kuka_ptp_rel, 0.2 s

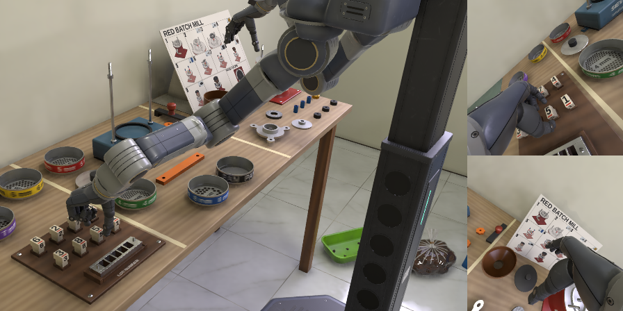R joints 13 43 -5 99 8 -104 -3, 553 -248 251, 0 0 -100, 100 0 0, 96, tips 15 -12 123, 21 106 124, 4 106 125, -13 107 122, -28 104 102. L joints 14 42 79 85 -4 -92 -87, 368 530 51, 0 0 -100, -100 -6 0, 25, tips 15 -19 125, 15 -75 126, 6 -44 75, -10 -40 66, -22 -39 60. Torso joints 629. Base. Camera -370 1111 742, 49 -73 -48, -81 -59 7

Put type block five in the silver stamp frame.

L: PTP_REL {A1 -0.03, A2 -0.52, A3 0.29, A4 -0.76, A5 0.47, A6 0.90, A7 -0.25}
L: GRIP(10.6)
L: SET_thumb({thumb_x 0.0, thumb_y -4.9, thumb_z 0.2})
L: SET_index({index_x 0.0, index_y 5.7, index_z 0.1})
